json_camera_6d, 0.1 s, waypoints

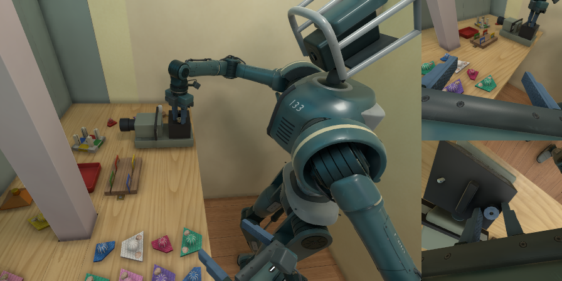R -132 -90 917, -8 79 61, 81 41 -42, 34. L 34 202 443, -64 -27 72, 77 -26 59, 110. Base. Camera 1547, 7 -80 -60
{"right": {"position": [-0.132, -0.090, 0.917], "rotation": [0.585, -0.456, 0.670, 0.806, 0.414, -0.423], "gripper": 0.034}, "left": {"position": [0.034, 0.202, 0.443], "rotation": [-0.025, -0.927, -0.375, 0.767, -0.258, 0.587], "gripper": 0.110}, "base": [0.000, 0.000, 0.000]}

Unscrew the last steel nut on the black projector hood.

{"right": {"position": [-0.132, -0.091, 0.917], "rotation": [0.892, -0.213, 0.400, 0.445, 0.574, -0.688], "gripper": 0.034}, "left": {"position": [0.034, 0.202, 0.443], "rotation": [-0.025, -0.927, -0.374, 0.768, -0.258, 0.587], "gripper": 0.110}, "base": [0.000, 0.000, 0.000]}
